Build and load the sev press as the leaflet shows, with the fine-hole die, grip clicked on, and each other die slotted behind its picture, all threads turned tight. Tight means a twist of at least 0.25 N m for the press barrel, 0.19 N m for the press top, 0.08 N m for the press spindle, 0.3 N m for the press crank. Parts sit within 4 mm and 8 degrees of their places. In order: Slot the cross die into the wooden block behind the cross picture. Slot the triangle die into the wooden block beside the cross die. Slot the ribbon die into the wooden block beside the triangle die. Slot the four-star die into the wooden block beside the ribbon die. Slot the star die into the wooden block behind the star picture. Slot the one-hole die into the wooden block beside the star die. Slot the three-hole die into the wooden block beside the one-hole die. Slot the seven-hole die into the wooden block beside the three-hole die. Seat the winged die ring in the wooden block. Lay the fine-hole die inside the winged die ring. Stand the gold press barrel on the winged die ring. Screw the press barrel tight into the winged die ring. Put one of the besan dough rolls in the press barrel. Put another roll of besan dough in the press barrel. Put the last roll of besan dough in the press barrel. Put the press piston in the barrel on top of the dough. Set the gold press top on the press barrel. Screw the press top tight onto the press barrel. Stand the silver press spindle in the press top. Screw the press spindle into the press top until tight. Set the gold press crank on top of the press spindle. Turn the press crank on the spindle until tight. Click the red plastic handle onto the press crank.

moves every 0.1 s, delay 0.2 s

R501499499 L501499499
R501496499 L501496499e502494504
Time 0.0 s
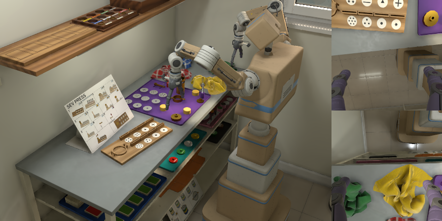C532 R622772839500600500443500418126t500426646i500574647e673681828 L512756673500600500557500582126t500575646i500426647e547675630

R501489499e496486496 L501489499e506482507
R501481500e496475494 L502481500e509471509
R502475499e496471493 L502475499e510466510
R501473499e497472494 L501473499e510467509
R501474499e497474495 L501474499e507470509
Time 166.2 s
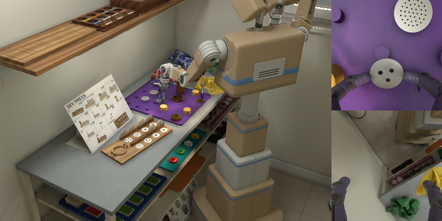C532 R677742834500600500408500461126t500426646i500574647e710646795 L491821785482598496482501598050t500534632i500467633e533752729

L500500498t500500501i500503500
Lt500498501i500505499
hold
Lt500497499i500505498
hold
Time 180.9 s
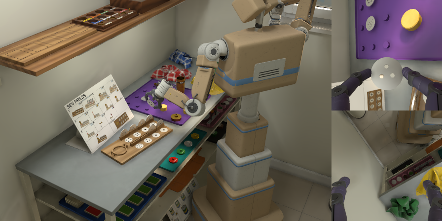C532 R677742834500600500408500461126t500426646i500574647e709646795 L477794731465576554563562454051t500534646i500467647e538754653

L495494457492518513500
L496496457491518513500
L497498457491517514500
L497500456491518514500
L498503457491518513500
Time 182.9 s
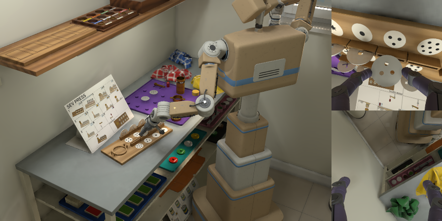C532 R677742834500600500408500461126t500426646i500574647e709646795 L470804677464576553442527423051t500534646i500467647e547739634

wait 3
L501499500
hold
hold
L501499499500501500500
L501498499
L500496499500502500500
L498494499500503500500
L497496500500503500500
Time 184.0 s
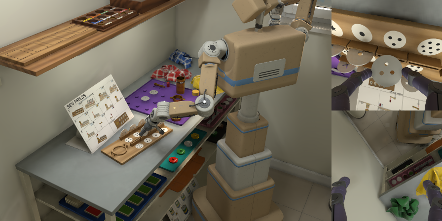C532 R677742834500600500408500461126t500426646i500574647e709646795 L470804677465577554441527424051t500534646i500467647e547739633

L497500502
L497502503
L497502502
L499501501
hold
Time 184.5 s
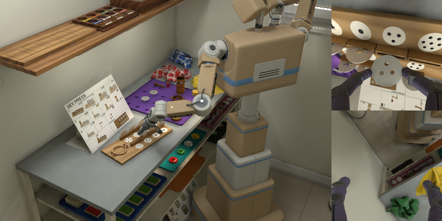C532 R677742834500600500408500461126t500426646i500574647e709646795 L468804678467577555439527425051t500534646i500467647e543738634

hold
hold
L499499500
L498499501500499500500
L498500502
L499501502
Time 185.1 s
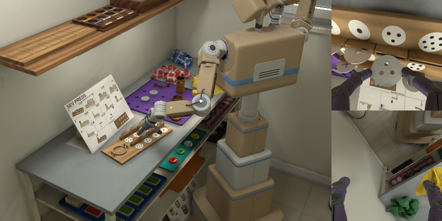C532 R677742834500600500408500461126t500426646i500574647e709646795 L467805678466577554440527425051t500534646i500467647e543739634

L501501500502500503500
L503501497503500505500
L504501496505500507500
L504501496507500508500
L505503496508500509500
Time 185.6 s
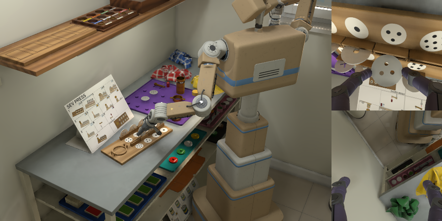C532 R677742834500600500408500461126t500426646i500574647e709646795 L467806678463574556439526425051t500534646i500467647e546741635

L505504496507501509500
L503504497505501507500
L502503498503500504500
L501501499
hold
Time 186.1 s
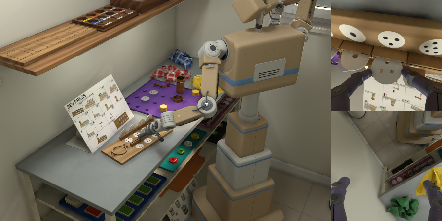C532 R677742834500600500408500461126t500426646i500574647e709646795 L469808677453560565434526429050t500534646i500467646e551743637

hold
L501499499t500493499i500510498
Lt500498500i500504500
Lt500501500i500499500
Lt500503500i500497500
Lt500505500i500495500
